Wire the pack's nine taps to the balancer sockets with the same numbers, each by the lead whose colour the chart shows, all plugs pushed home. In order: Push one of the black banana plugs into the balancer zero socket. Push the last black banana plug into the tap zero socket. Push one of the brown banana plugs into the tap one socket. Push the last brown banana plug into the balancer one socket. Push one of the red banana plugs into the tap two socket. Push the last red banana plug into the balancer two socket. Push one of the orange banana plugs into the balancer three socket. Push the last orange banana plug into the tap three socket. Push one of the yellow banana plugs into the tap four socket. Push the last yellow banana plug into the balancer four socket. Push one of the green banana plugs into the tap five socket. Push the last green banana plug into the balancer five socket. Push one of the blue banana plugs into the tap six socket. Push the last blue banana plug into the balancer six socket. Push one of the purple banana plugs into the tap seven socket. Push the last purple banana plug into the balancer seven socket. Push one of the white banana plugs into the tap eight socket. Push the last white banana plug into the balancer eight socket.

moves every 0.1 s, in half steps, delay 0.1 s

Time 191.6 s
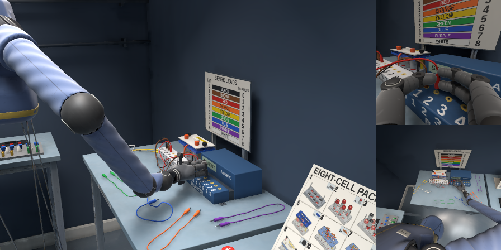C515 R511652653555506583583500445002t500485659i515507661m485511661e424562523

R496504501t500516490i500487491m500486492
R494510502t500517490
R494514502i500486491
R497514503502500499500m500485492
R497514503e505514513
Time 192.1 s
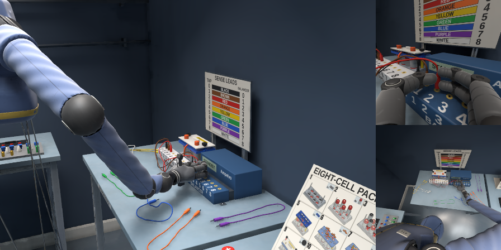C515 R511654653555506583583500445002t500486659i515507662m485512661e424563524

R497520503e508514516
R497524503e505516515
R496528501e500520513
hold
R497520503
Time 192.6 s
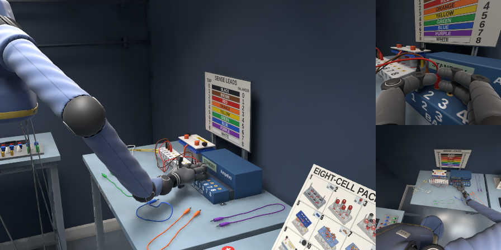C515 R511655653555505583583500445002t500486659i515507662m485512661e425565526

hold
hold
R497514503
R497508503i500486491
R496502501t500511493i500493493m500491494
R496500501t500500498i500505497m500502497
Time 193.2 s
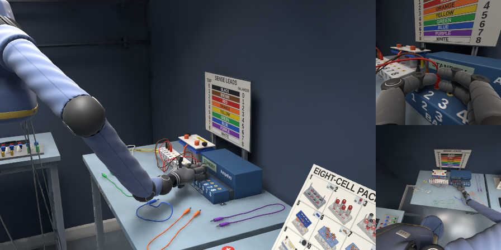C515 R511655653555505583583500445002t500486659i515507661m485512661e425564525

R496498501t500492501i500511499m500509499
Rt500490502i500513500m500510500
R496494501t500491501i500511501m500510501
R496494501t500497499i500506500m500507500
Ri500502500m500504500
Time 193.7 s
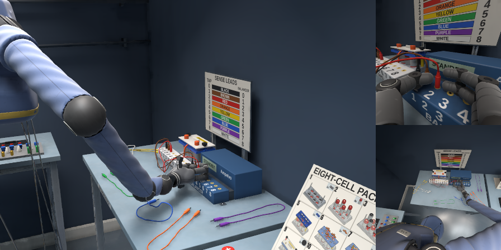C515 R511655653555506583583500445021t500477660i515520660m485521660e425564525

Rm500500501
Rm500498500
hold
hold
R497496499m500499500
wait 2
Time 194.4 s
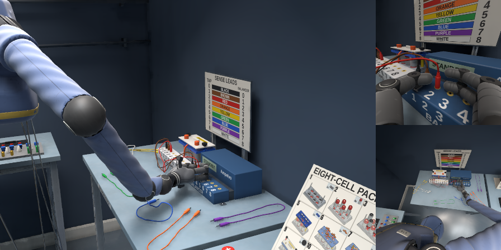C515 R511655653555505583583500445023t500477658i515522660m485522660e425564525

hold
R482484479
R469468454496500499500
R464450434478500491500
R468438435458496483500
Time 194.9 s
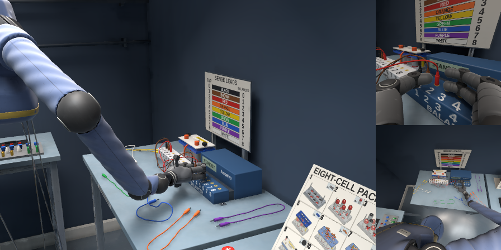C515 R506650645556510582583495444023t500477658i515522660m485522660e420555516

R473436437439492477500
R480444444427486475500
R484452450422480473500
R488460455422474471500
R489466457422466471500
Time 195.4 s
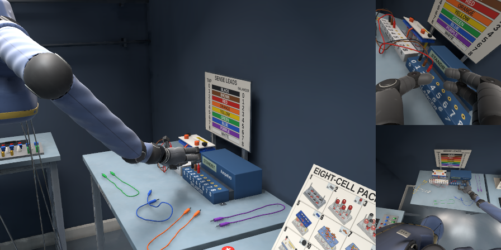C515 R501639631554541574581452468023t500477658i515522660m485522660e411532501

R491470458424460472500
R494474460425456474500
R495476463426450478500
R497478463429446481500
R496482465433442484500
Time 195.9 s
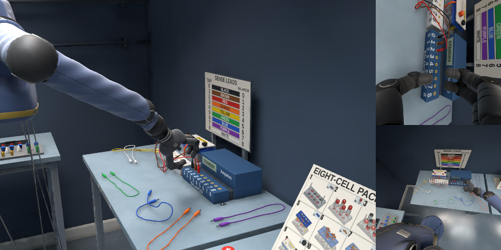C515 R499633619542574552561434544023t500477658i515522660m485522660e404519496

R496486465434440488500e538494523
R498490465435436489500e547496530
R499492462435430491500e553498536
R498494465439428496500e560500544
R498500465446428502500
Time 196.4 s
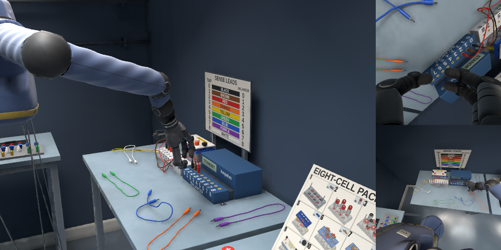C515 R498632608528592526513469594023t500477658i515522660m485522660e414518502

R500504464449426506500
R497512463452424509500
R497518463457422509500
R498532458463422509500
R497548456471422508500
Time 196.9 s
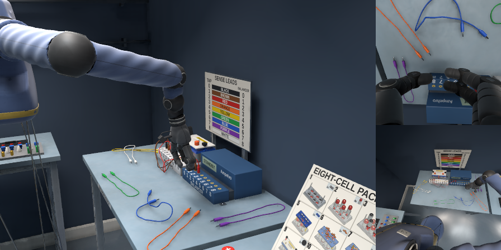C515 R498637597513599503448505585023t500477658i515522660m485522660e426519512

R496570459480426505500e517512517
R496584465488434502500
R496584478494454500500
R496574489496472499500
R497542497497486499500
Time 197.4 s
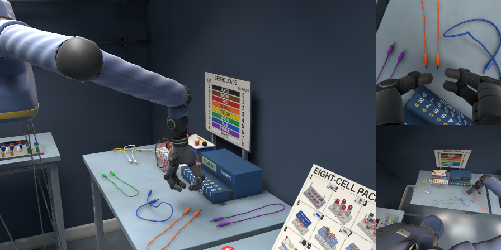C515 R498655589510599498414510550023t500477658i515522660m485522660e428523514

R498512501
hold
hold
hold
R493510486502502499500
